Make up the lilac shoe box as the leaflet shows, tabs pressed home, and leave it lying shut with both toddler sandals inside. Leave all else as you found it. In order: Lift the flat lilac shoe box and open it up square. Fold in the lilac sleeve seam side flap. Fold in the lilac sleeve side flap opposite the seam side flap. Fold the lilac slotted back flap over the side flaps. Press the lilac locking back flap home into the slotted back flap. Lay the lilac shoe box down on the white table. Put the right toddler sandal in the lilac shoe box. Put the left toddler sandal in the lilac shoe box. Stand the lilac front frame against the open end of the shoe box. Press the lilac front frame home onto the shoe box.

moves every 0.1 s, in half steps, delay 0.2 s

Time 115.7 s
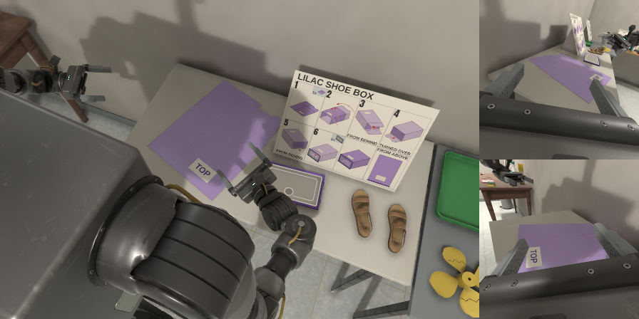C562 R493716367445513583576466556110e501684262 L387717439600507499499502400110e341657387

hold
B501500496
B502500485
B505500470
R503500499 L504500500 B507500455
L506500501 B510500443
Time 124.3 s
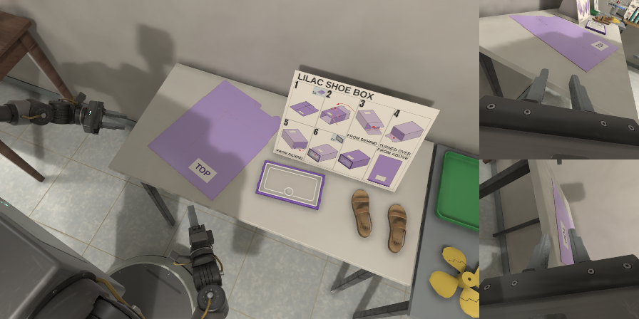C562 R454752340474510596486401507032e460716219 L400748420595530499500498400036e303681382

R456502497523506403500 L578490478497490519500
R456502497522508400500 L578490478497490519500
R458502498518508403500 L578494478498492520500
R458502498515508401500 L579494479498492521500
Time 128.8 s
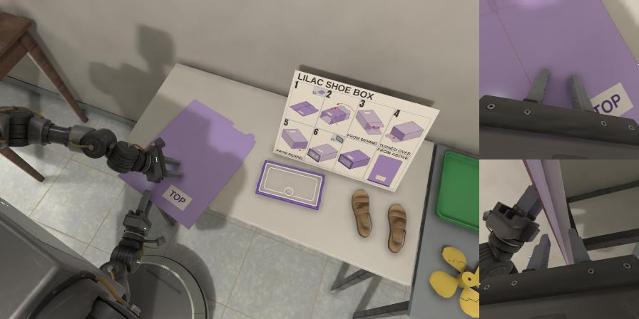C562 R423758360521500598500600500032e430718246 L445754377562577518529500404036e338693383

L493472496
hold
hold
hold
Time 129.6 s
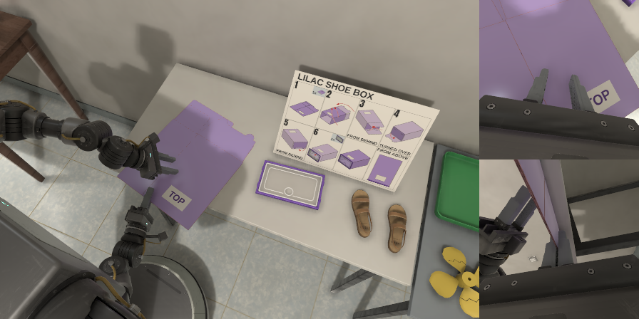C562 R423758361521500598500600500001e431718247 L443748377561577518528500404036e337691385

R534440421507476508500 L448444458456486501500
R544440399509468512500 L433430443442482503500
R553446385509462516500 L422420437432478504500
R557448386510460519500 L415420438427478504500
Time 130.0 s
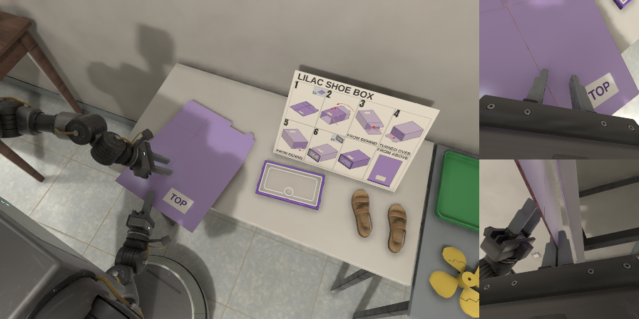C562 R429749348508499600494600502001e449719229 L435739370561579503536476410036e332687388

R561452387509456521500 L409418446426478506500
R566452390510454524500 L403418457425478505500
R571450398507452529500 L401422473425478505500
R579448404505448532500 L397426489424478502500
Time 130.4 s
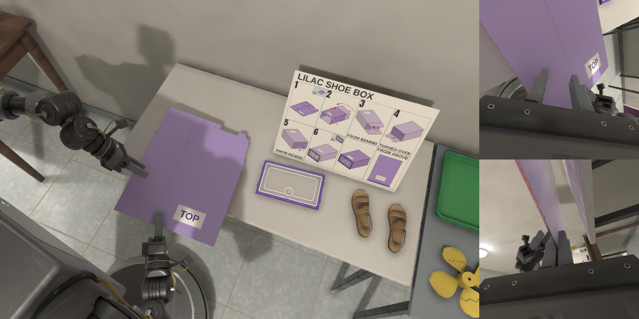C562 R438740329483494598482598503001e479709210 L420725360560577478548444433036e317676392

R579444422502444535500 L392432505424478502500
R580442441498444538500 L391436521424478502500
R578440469495444538500 L395442534426478503500
R575444493491444538500 L405448544427478501500
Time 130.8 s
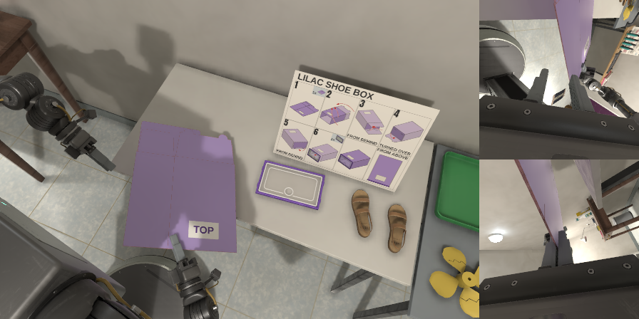C562 R455728310448484584458590491001e506692205 L397710359565558451557420481036e291663387

R569450519486444538500 L436462552427476501500
R562458536484444539500 L472478560427476501500e489496492
R554470552481448535500 L513496564431478501500
R547482560479452530500 L541510563440482502500
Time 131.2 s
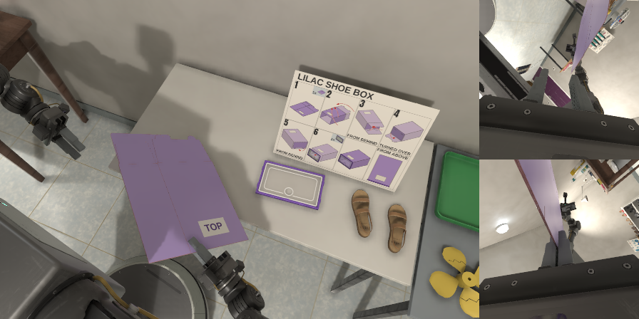C562 R468719311425475561445575464001e520685217 L384702369573532440558424530036e280655381

R534500555483464523500 L548516549453486502500
R522512539488476514500 L540512535468490501500
R509514521493488508500 L522506519484494500500
hold
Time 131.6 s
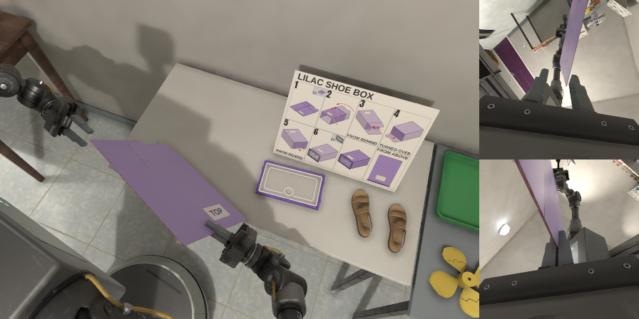C562 R475717320416468544446561442001e525687238 L391704379578513439554438557036e288665383

hold
L501500498500500500500
hold
R500500500502500501500
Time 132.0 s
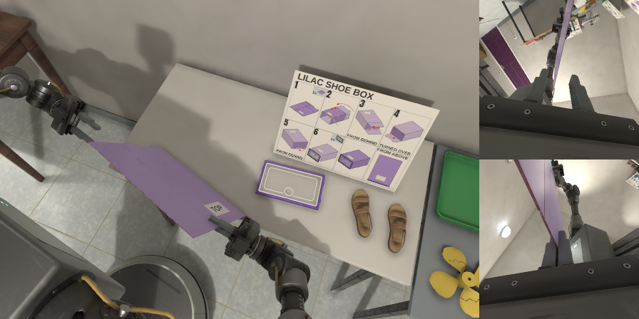C562 R476718322415467542447559439001e525687241 L393704380579511440553441560036e289666384

hold
hold
R498500499502500501500 L522504480
R498504499504500502500 L545508463
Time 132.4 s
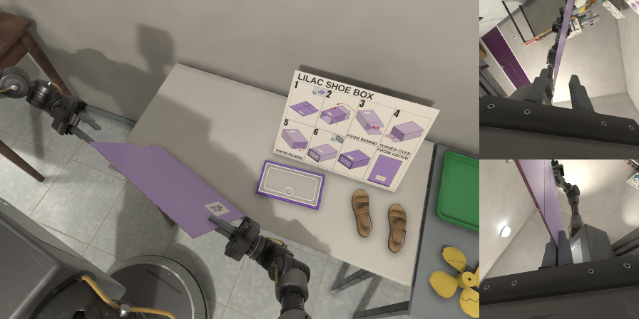C562 R476719322415467542447559439001e525687241 L393704380579510440553441561036e289666384

L559508455
L550506463501498498500
L530504478
L510502490
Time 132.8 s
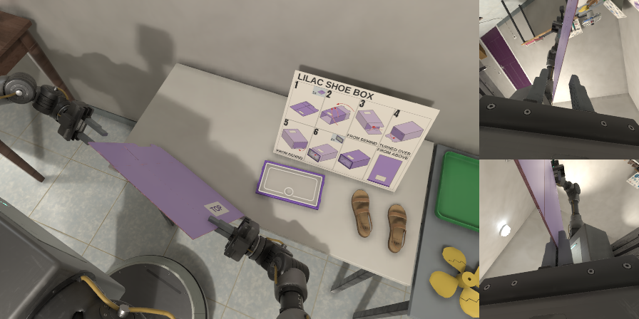C562 R476719322416466542447559440001e524687241 L402706373580510440553441561036e293672383

hold
L498500499500500500464
L500500500
hold
